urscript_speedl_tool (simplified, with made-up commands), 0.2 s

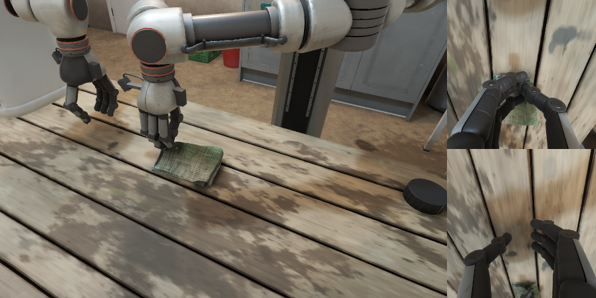R -306 353 582, 0 100 0, 50 0 87, 32, tips 0 -26 145, 23 24 147, 0 24 146, -23 24 147. L -115 360 481, 0 100 0, 46 0 89, 1, tips 0 7 145, 23 0 145, 0 -11 148, -23 1 145. Base. Camera 402, 1 62 78, 100 -2 0

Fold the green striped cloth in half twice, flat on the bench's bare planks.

right: speedl(in_tool([0.000, 0.000, 0.000, 0.00, 0.00, 0.00]), a=5)
right: rq_move(189)
right: set_thumb([0.000, 0.000, 0.000])
right: set_index([0.000, 0.000, 0.000])
right: set_middle([0.000, 0.000, 0.000])
right: set_ring([0.000, 0.000, 0.000])
left: speedl(in_tool([0.004, -0.001, 0.003, 0.00, 0.00, 0.00]), a=5)
left: rq_move(255)
left: set_thumb([0.000, 0.000, 0.000])
left: set_index([0.000, 0.000, 0.000])
left: set_middle([0.000, 0.000, 0.000])
left: set_ring([0.000, 0.000, 0.000])
set_base([0.000, 0.000, 0.00])
